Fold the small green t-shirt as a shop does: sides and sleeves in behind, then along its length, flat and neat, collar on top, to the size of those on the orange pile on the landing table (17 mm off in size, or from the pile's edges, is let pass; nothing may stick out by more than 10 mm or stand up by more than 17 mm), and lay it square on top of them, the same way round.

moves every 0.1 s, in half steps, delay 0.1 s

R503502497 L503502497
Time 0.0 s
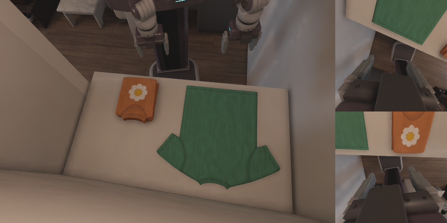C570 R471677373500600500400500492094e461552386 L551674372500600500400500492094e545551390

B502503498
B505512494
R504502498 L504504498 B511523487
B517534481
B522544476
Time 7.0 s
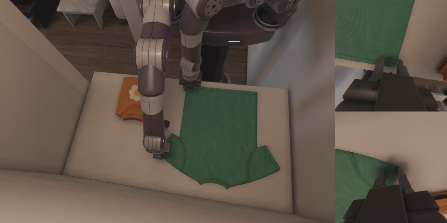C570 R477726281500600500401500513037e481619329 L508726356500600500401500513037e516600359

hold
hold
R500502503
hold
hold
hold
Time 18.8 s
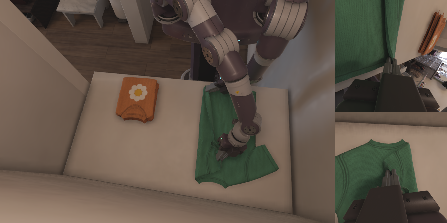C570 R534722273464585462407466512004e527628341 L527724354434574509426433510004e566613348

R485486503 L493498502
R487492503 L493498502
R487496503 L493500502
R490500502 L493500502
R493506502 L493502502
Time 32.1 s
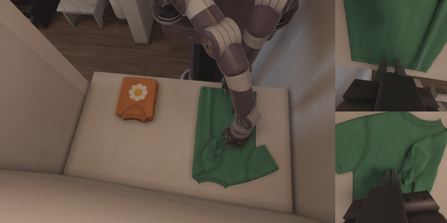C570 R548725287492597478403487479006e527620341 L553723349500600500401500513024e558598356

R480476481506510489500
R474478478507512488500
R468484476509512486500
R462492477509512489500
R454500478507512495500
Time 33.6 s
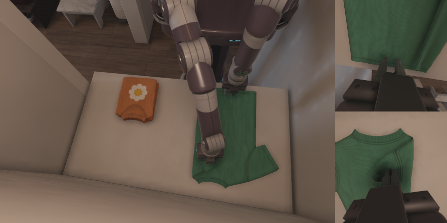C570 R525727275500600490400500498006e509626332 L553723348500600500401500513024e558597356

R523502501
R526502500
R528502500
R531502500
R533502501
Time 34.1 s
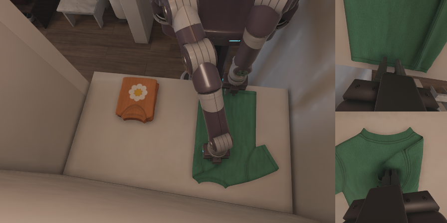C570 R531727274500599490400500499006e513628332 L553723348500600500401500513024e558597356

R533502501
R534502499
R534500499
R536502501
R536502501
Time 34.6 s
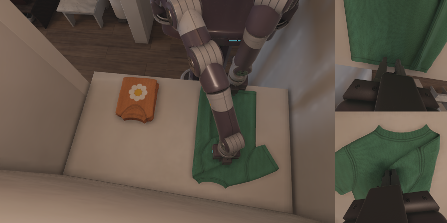C570 R540727274500599490400500499006e518633333 L553723348500600500401500513024e558597356

R536502501
R534502499
R534500499
R530500501
R527498502
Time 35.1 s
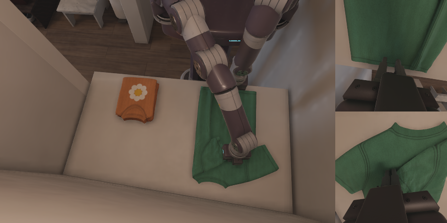C570 R549727274500599490400500498006e522640335 L553723348500600500401500513024e558597356

R523494503e509508505
R520490504
R516490505500502500500
R512490505
R507494504
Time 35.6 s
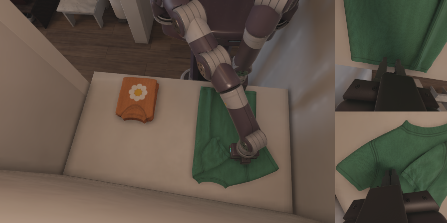C570 R555725274500599490400500499006e525642337 L553723348500600500401500513024e558597356

hold
hold
hold
R500498500 L499500502
R500490500 L499490502
R499474502e501464498 L500476500e500472497
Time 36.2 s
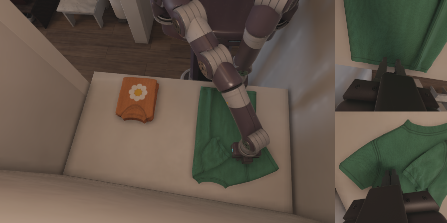C570 R556724275500599490400500499006e526641337 L553723348500600500401500513024e558597356

R499462502e501448498 L500462500e500460497
R499472502e500466500 L500474503e500470497
R499480502e499478502 L499482502e500478497
R499482502e499482502 L499484502e500482497
R500476500e499474502 L499476502e500474497
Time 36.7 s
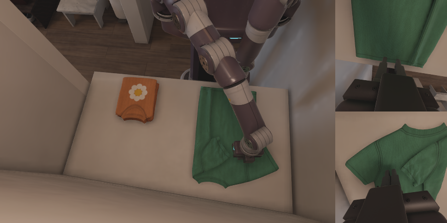C570 R556717275500599490400500499006e526633336 L553716348500600500401500513024e558590356

R500482503e499480502 L500482503e501480498
R500482503e500480503 L500482503e501480498
R499480502e499478502 L500480500e501476498
R500486500e499488502 L500486500e501484498
Re499498502
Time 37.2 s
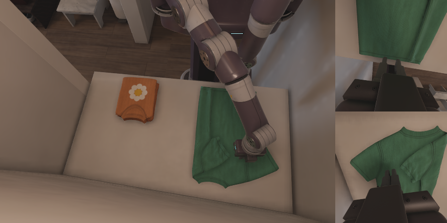C570 R556711275500599490400500499006e526627336 L553710348500600500401500513024e558584356

Re500502503 Le500498500
R499500502e499500502 L499500502e498498499
Re499498502
hold
hold
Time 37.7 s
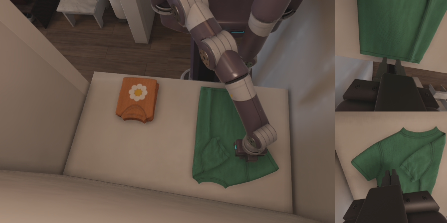C570 R556711274500599490400500499006e526627336 L553710348500600500401500513024e558584356

R491502511500500500505 L515502497
R481504523501502498510 L532504493500500500503
R473504532 L543504489
R471504538503504500508 L545504486500498500503
R470504543504504501500 L549506481
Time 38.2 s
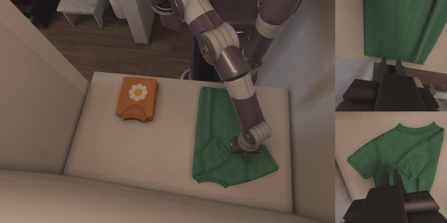C570 R553712278501600490400501500016e525617336 L558710347500600500401500513027e563584354

R469506547504504501508 L553506476
R473508552504504501500 L552506471
R478506552504504501500e499462504 L548506470
R488504534503504500500e499476502 L529504480
R495502512e500492500 L511502493500500497503
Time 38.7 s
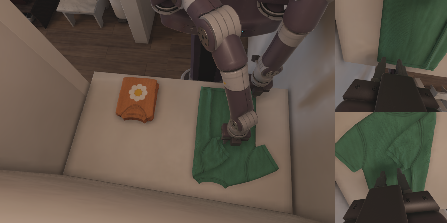C570 R545713291500600493400500504032e524605337 L571711340499600500401499512030e574585348

Re500502500
hold
hold
L500500503
hold
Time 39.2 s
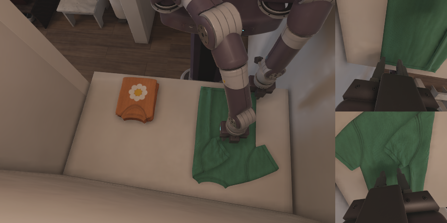C570 R545713292500600494400500505032e524604337 L573712339500600500401500512033e575585347

hold
hold
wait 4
R500502510500500500504 L507502495e506502505
R498506534502502501500 L525504479e524508509
R496508556503504500500e503490505 L537506461e533512501
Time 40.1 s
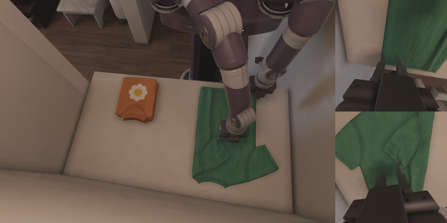C570 R545713294500600494400500505036e524604337 L574712338500600500401500512033e575585347

R498508568504504498500e511472514 L542506446e533516494
R500508572503504500500 L539506436
R502506577504506501500 L550506420
R502508579506506499500 L562508406
R505512576506506499500 L548510410
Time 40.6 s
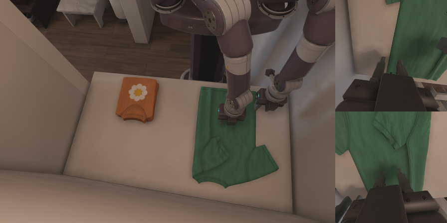C570 R545715313500600497400500510036e527597342 L582713322498600500401498513033e582589344

R507512573 L523508421498500496500
R513512573503502500500 L512508425494500498500
R518514569503502500500 L507508425490500500500
R531518564 L506510427489500501500
R541520560 L504512426489502501500
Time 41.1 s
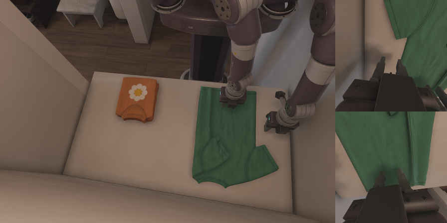C570 R548718331500600499401500513036e533595348 L588716301500600497401500512033e586596335

R548522555 L503512427489502501500
R550520546 L500512430489500501500
R549518538 L498514436489500501500
R546516532 L497516441492500501500
R547516525 L497518446494500501500
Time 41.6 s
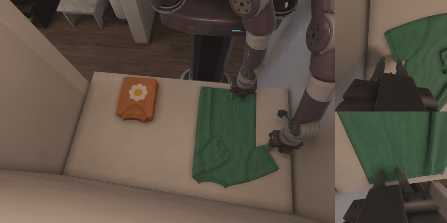C570 R561723344499600499401499513036e544599357 L589719282499599488401500513033e587605329

R546514520 L499520450
R544512515 L497522456
R541510513 L498522462
R536510509 L498522467
R529508506 L497518475
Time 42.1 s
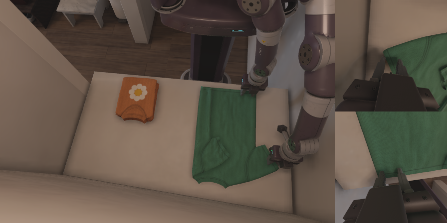C570 R573726348499600500401499513036e551605363 L589725269498599487401500512033e587616324

R515504504
R503502503
hold
hold
hold
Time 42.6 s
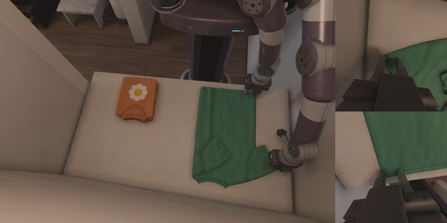C570 R576727348500600500401500513036e552607364 L589726267498599486401500513033e587620323

hold
L497500500
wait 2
R500502500 L497504500
R501504498 L496506499
R501508496 L494508498
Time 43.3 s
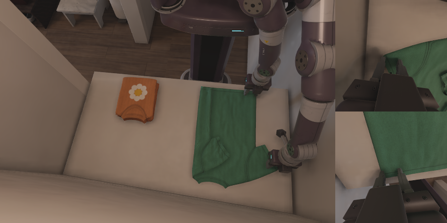C570 R576727348500600500401500513036e552607364 L588727267498599487401500513033e587620323

R500508497501500498500 L494508498
R500506497 L494506498
R501504498 L496506499
R500504500
hold
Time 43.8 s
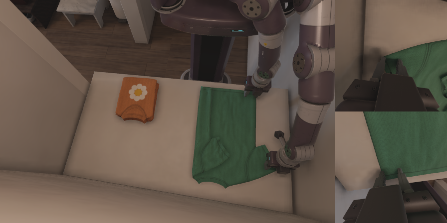C570 R577729347500600500401500513036e552608363 L587728266498599487401500513033e586622322

L497500500
hold
L499500502500502500500
hold
hold
hold
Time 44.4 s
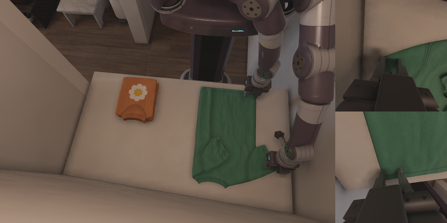C570 R577729347500600500401500513036e552609363 L587728266498599487401500513033e586622322

hold
L499502502
R500504503 L499504502
R500506503 L499506502
R499506502 L500506500
R499506502 L500506500
R499508502 L498506499
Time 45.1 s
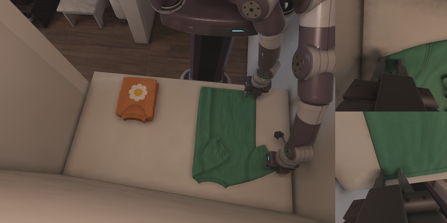C570 R577730347500600500401500513036e552609363 L587729265498599487401500513033e586623322

R499508502 L497506500
R499508502 L499506502
hold
R499506502
hold
L499508502
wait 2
R497506500 L497506503
R496506502 L496506502
R493506502500500500494 L495508503500500500495
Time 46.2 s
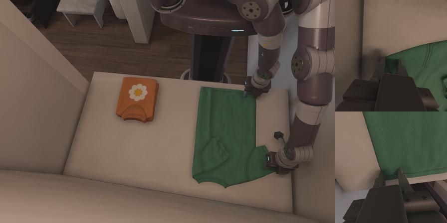C570 R577730347500600500401500513036e552610363 L587730265498599487401500513033e586624322

L493508502
R490506502500500500490 L493506505500500500496
L493508505
R493506502500500500496 L495508503500500500496
R492506504 L492508504
